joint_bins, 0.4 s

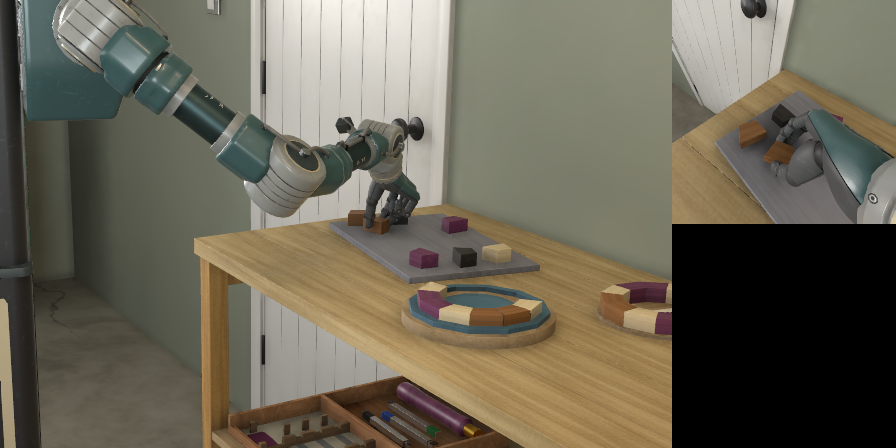R joints 49 17 -60 76 56 -52 24, 596 99 35, -19 33 -92, 88 47 -1, 27, tips 15 25 124, 24 67 125, 6 67 125, -10 40 61, -21 40 55. Torso joints 798. Base. Camera -103 -1838 565, 29 92 -25, 95 -30 2

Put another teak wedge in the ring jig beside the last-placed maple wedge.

132 130 125 132 130 126 133 32 128 128 128 128 128 128 128 128 128 128 129 126 128 129 126 128 128 128 128
